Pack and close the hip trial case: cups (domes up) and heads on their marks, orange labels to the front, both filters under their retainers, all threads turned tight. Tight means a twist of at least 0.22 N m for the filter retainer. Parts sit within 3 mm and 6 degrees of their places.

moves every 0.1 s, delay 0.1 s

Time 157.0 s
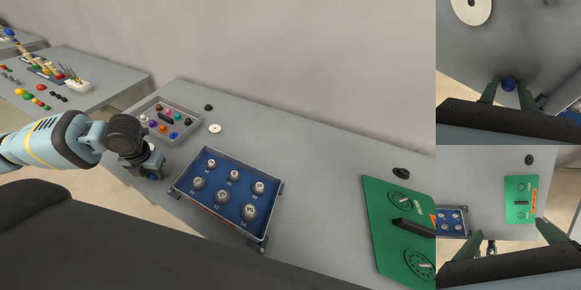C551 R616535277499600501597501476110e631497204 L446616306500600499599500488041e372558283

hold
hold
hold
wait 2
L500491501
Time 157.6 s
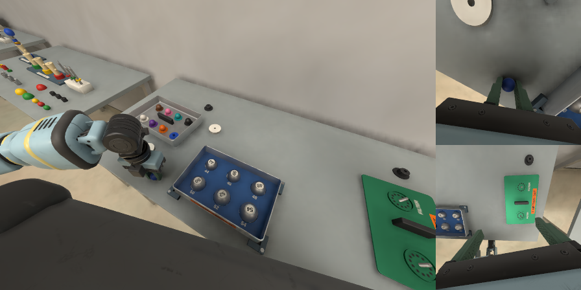C551 R616535277499600501597501476110e631497204 L446616306500600499599500488026e372558283

L500481504
L502469514499501500500
L505462527499502500500
L507471543500503500500e519493522
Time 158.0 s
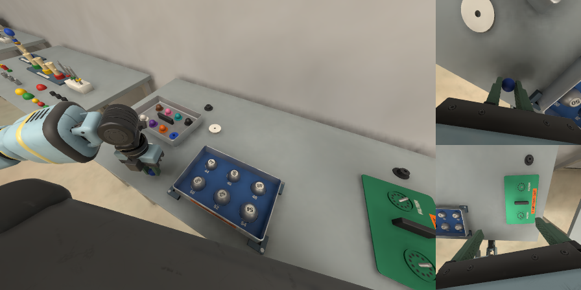C551 R616535277499600501597501476110e631497204 L446608309500600499599499487026e373556285

L509486555500505500500e524497525
L509495562500505500500e528501526
L509499563501505500500e531502525
L509502560501505500500e533502524
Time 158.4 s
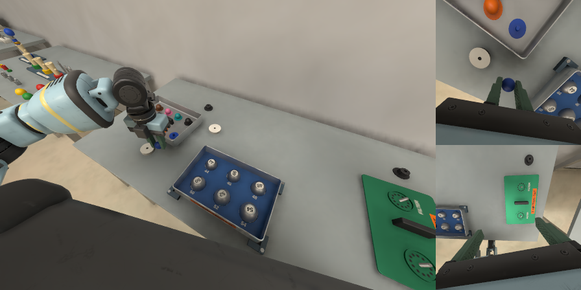C551 R616535277499600501597501476110e631497204 L450599331500600497598499481026e383555295

L508504553501504500500e531501521
L505511535e521503513
L502515516
L500512505
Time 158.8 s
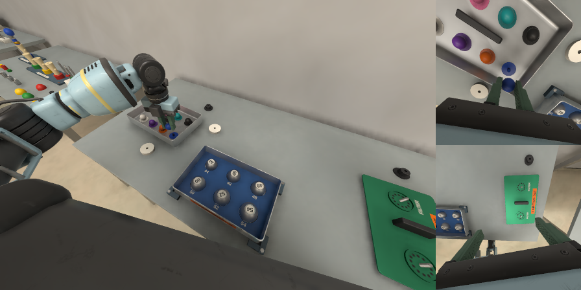C551 R616535277499600500597501476110e630497203 L453601353500600497597499476026e395555304

hold
hold
hold
L501506501500501501500
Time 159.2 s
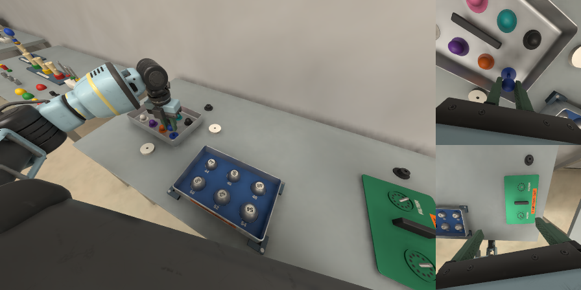C551 R616535277499600501597501476110e631497203 L453604354500600498597499476026e396556304

L501512501
L501516501
L501516500
L501514500
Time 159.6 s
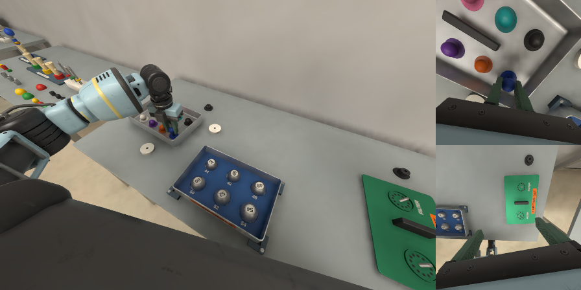C551 R616535277499600501597501476110e631497203 L453610355500600498597500475026e396558304

L500510500
L500506500
hold
hold
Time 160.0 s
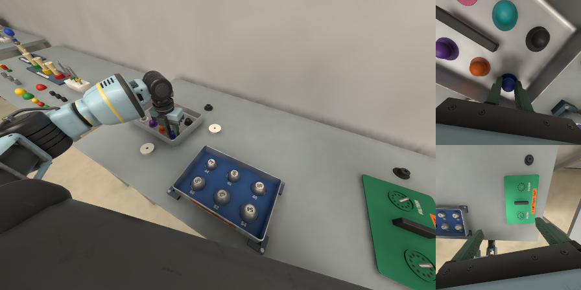C551 R616535277499600501597501476110e631497204 L453613355500600498597500475026e397560304

hold
L500500500500500500510
L500500500500500500509
hold
hold
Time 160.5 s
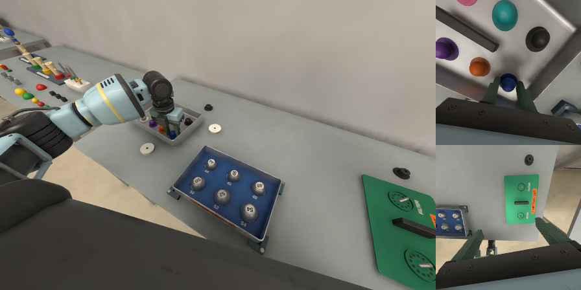C551 R616535277499600501597501476110e631497204 L453613355500600498597500475035e397560304

L500495500
L500488500
L499476501
L497463504
L495461509500493500500
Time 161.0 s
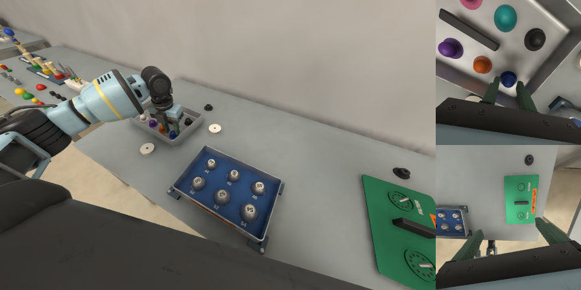C551 R616535277499600500597501476110e631497203 L453608355500600498597500475035e397558304

L494475512500481500500e504486505
L492488515500472501497
L490494517500468501500
L489497519500467500500
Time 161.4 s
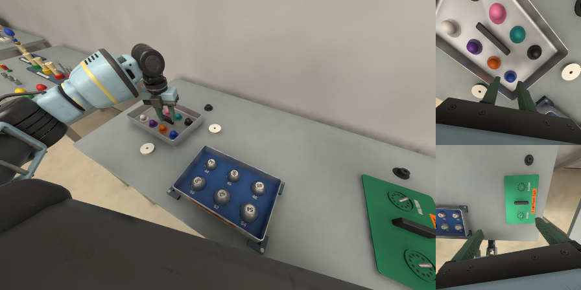C551 R616535277499600501597501476110e631497204 L451596360499600498600501499034e398553306

L489499520500468500500
L488500521501467501500
L488500521501467501500
L489501521500468500500
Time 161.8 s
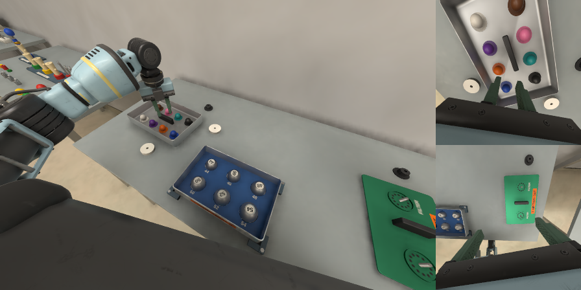C551 R616535277499600501597501476110e631497204 L446596369499600498588501547032e402552308

L489502520500468500497
L491505516501475501497e508495504
L494509510501486501500e504497502
L498508505501494500500e503503501
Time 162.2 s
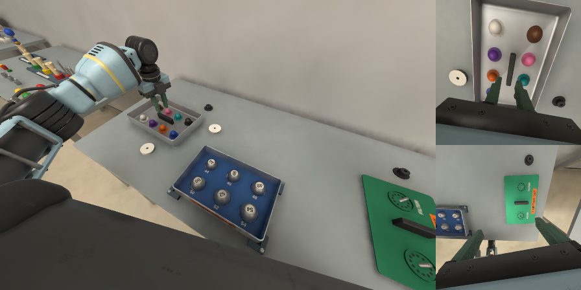C551 R616535277499600501597501476110e631497203 L441597377499600498558502581029e406551310

L499505501500498500500
hold
hold
L500507501
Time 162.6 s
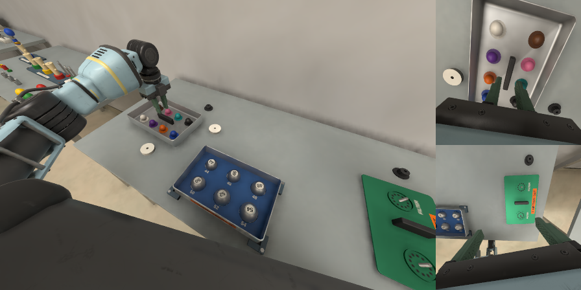C551 R616535277499600501597501476110e631497204 L440599378499600498554502584029e407552310

L500515501
L500525501
L499531501
L500527500501500500500
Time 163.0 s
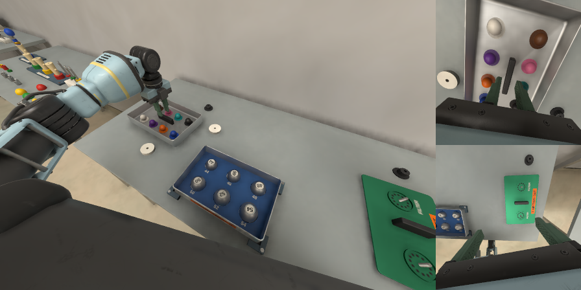C551 R616535277499600501597501476110e631497204 L440605379499600498554502584029e408555310

L500516500
L500507500
hold
hold
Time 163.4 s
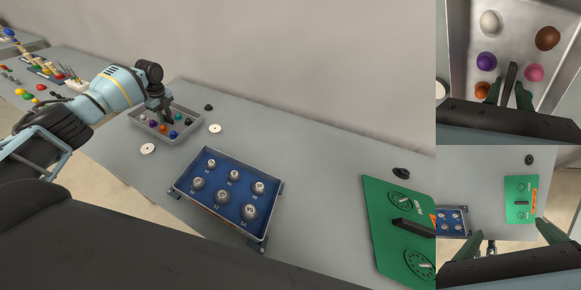C551 R616535277499600501597501476110e631497204 L440613379499600499554501584029e408559309

L500500500500500500471
hold
hold
hold
